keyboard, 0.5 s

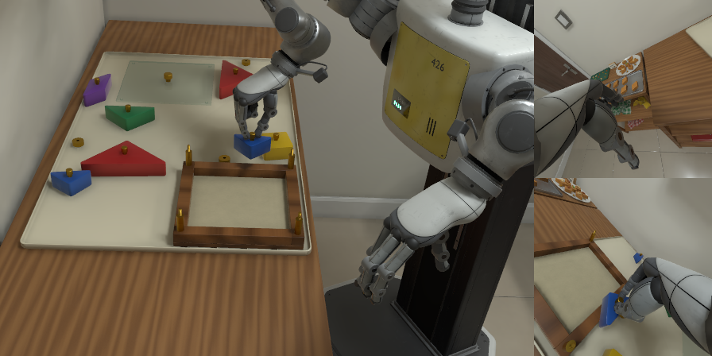R 10 690 1163, -5 100 1, -93 -4 -37, 2, tips 16 37 134, 17 62 136, 7 49 67, -11 46 60. L 220 577 629, 0 100 0, 90 0 43, 104, tips 9 10 133, 25 -112 135, 6 -113 135, -11 -113 131. Base. Camera 810, 3 57 82, 100 -6 0

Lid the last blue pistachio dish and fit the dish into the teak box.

R> d26 f16 s33 q4 x2
